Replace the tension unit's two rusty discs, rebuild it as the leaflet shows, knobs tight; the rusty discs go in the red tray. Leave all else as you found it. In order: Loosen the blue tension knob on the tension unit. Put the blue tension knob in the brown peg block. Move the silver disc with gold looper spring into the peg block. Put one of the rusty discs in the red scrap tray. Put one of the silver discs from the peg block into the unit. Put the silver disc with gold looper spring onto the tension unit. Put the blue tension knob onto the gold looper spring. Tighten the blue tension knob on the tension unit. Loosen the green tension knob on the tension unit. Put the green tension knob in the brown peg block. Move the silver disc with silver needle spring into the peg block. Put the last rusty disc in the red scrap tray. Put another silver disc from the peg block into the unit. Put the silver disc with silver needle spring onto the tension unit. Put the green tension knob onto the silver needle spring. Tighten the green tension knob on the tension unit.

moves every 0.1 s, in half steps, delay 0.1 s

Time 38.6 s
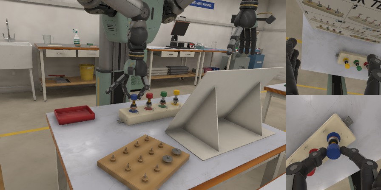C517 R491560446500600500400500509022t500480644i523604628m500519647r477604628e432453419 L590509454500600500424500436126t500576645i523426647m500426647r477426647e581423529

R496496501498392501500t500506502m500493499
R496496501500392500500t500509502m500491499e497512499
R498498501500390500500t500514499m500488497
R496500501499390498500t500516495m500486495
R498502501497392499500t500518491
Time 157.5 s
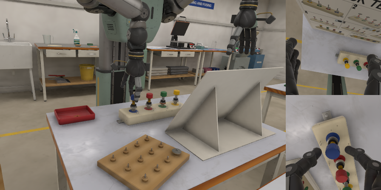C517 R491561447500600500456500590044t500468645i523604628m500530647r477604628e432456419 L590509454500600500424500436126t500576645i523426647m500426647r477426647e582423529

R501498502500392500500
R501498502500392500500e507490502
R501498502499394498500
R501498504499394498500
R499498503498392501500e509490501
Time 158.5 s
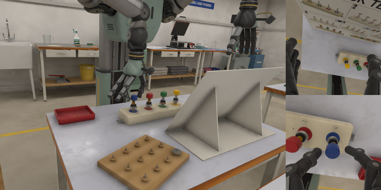C517 R491560446500600500440500420044t500468645i523604628m500530647r477604628e433453419 L590509454500600500424500436126t500576645i523426647m500426647r477426647e582423529

R501498504499402498500
R501498502497432499500
R499498503498462501500
R500498504500478500500
R501498502500482500500
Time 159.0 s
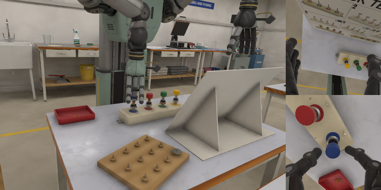C517 R491560446500600499508499400044t500468645i523604628m500530647r477604628e434452419 L590509454500600500424500436126t500576645i523426647m500426647r477426647e582423529

R501498502500480500500
R501498502500480500500
R501498504500482500500
R500498504500482500500e511490502
R502500506500480500500e519476504
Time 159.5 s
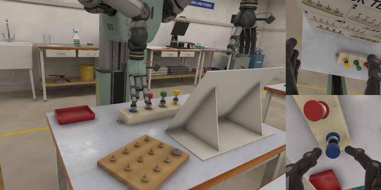C517 R491560446500600500529500404044t500468645i523604628m500530647r477604628e434452419 L590509454500600500424500436126t500576645i523426647m500426647r477426647e582423529

R507502512500480500500e553430516
R503498507500484500500e578388534
R497494499498492501500e552418529
Re518472512
R496498501500500500500
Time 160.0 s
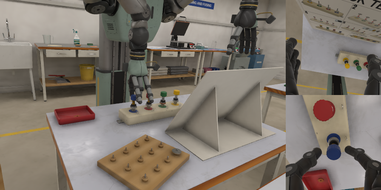C517 R492560447499600499543500410044t500468645i523604628m500530647r477604628e446434424 L590509454500600500424500436126t500576645i523426647m500426647r477426647e582422529

hold
Rt500512500m500490500
Rt500516500m500488500
Rm500488500
Rt500508500m500492500
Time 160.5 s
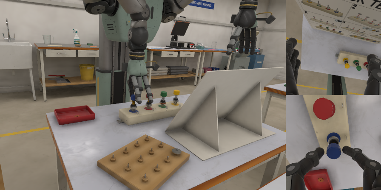C517 R491560447500600500543500410029t500476645i523604628m500523647r477604628e446433425 L590509454500600500424500436126t500576645i523426647m500426647r477426647e582423529

Rt500507499m500489498
Rt500511498m500486497
Rt500514497
Rt500516495
Rt500518493
Rt500519491
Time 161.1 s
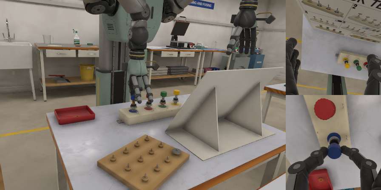C517 R491560447499600500543500410022t500482646i523604628m500521649r477604628e446433425 L590509454500600500424500436126t500576645i523426647m500426647r477426647e582423529

hold
hold
hold
R500500496500544500500e464542480
R500500496502590499500e438586468
R498500494500606500500e437598471
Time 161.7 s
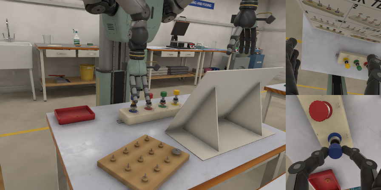C517 R491560447500600500521500402022t500483645i523604628m500522649r477604628e443437423 L590509454500600500424500436126t500576645i523426647m500426647r477426647e582423529

R496500495500608500500e462572485
R496500495500608500500
R494500496501610502500
R493500498501610502500
R493500498501610502500e497510499
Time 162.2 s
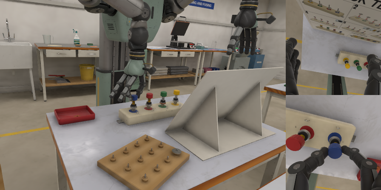C517 R492560447500600500428500430022t500483645i523604628m500522649r477604628e434452419 L590509454500600500424500435126t500576645i523426647m500426647r477426647e582423529

R491500499500608500500
R490500502500608500500
R491500504501608502500e495508498
R491500504501608502500e502502499
R491500505501608502500
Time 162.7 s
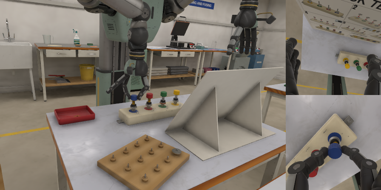C517 R492560446500600500403500525022t500483646i523604628m500522649r477604628e432455419 L590509454500600500424500436126t500576645i523426647m500426647r477426647e582422529

R492500507500608500500
R492500507502610499500
R495500508502608499500e500508500
R495500510501608502500e508500499
R497498510501608502500e511496500
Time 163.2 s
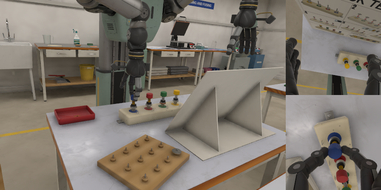C517 R491560446500600500470501595022t500483646i523604628m500522649r477604628e431457418 L590509454500600501424501436126t500576645i523426647m500426647r477426647e582422529

R499498509502608499500e503502501
R499500509500606500500t500502499e499506498
R501498508500608500500t500503498e506510500
R503498507500610500500t500505498e504510499
R501500504500608500500t500509496e502508499
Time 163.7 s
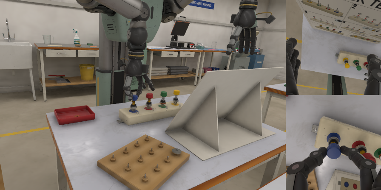C517 R491560447500600500566500575023t500479646i523604628m500519649r477604628e431457418 L590509454500600500424500436126t500576645i523426647m500426647r477426647e582422529

R501500502500608500500t500514495
R501498502500606500500t500518494
R501498502500608500500e502508499
R503498501500610500500
R504498500500602500500t500503499
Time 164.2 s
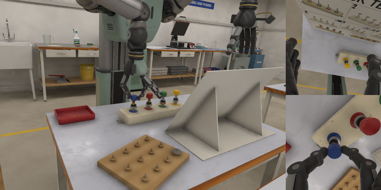C517 R491560447500600500600500494022t500482645i523604628m500521649r477604628e431460418 L590509454500600500424501436126t500576645i523426647m500426647r477426647e582423529

R502498499500564500500t500505499e500502500
R502498499t500507498
R501498502500504500500t500512496
Rt500516494
Rt500500498m500510500
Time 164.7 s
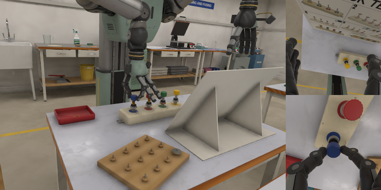C517 R491560446500600500585500448023t500480646i523604628m500520649r477604628e430460418 L590509454500600501424500436126t500576645i523426647m500426647r477426647e582423529

Rt500483498m500512500
Rt500483498m500511499
Rt500481499m500507500
Rt500493500m500501499
Rt500501501m500498499
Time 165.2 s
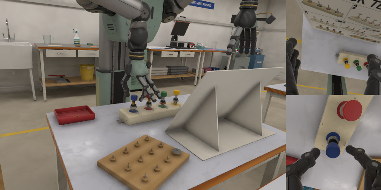C517 R491560446500600500585500448051t500463644i523604628m500532649r477604628e430460418 L590509454500600500424500436126t500576645i523426647m500426647r477426647e582423529

Rt500505501
Rt500505501m500499499
Rt500504500m500499499
hold
hold
R500484504
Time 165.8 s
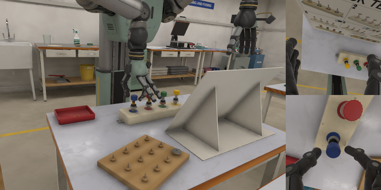C517 R491560446500600500585500448044t500468645i523604628m500529647r477604628e430460418 L590509454500600500424500436126t500576645i523426647m500426647r477426647e582423529

R501466504500498500500
R510454509498492501500e513462501
R520452518498482501500e534448504
R539464530500474500500e555460504
R558478540500470500500e577476504
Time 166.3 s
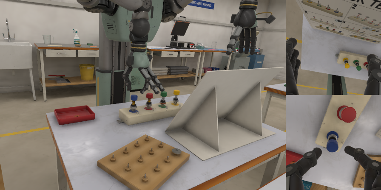C517 R493552448500600499589500454043t500468645i523604628m500529647r477604628e433453419 L590509454500600500424501436126t500576645i523426647m500426647r477426647e582422529

R567488545500466500500e588486506
R568492547500466500500e587492509
R565496546500468500500e588492515
R563500546500468500500
R560506543500468500500
